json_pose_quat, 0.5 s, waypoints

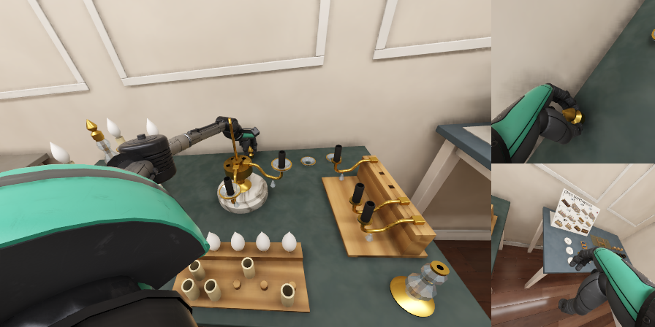R 540 -334 465, 1 1 -100, 98 20 1, 65, tips 15 7 124, 24 87 126, 6 87 125, -10 40 66, -22 39 60. L 575 626 22, 0 -1 -100, -94 -34 0, 19, tips 15 -30 124, 24 -65 125, 6 -63 125, -10 -40 63, -21 -40 57. Base. Head 49 32. Camera 129 68 520, 47 64 -61, 74 -66 -12
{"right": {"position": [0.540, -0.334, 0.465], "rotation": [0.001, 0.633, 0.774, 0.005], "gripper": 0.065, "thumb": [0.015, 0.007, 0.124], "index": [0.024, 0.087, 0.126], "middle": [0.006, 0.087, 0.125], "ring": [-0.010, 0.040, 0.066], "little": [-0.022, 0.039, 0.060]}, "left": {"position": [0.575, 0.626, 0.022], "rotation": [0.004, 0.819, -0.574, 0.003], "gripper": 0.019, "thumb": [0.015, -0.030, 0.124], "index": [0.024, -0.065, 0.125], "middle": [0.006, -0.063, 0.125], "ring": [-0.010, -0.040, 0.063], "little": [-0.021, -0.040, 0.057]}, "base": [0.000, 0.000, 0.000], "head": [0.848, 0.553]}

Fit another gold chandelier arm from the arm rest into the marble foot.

{"right": {"position": [0.539, -0.334, 0.465], "rotation": [0.003, 0.634, 0.773, 0.006], "index": [0.024, 0.086, 0.126], "middle": [0.006, 0.088, 0.125]}, "left": {"position": [0.575, 0.627, 0.132], "rotation": [0.008, 0.819, -0.573, 0.002], "gripper": 0.005, "thumb": [0.016, -0.044, 0.120], "index": [0.023, -0.057, 0.124], "middle": [0.006, -0.056, 0.123], "ring": [-0.010, -0.041, 0.057], "little": [-0.021, -0.041, 0.054]}}
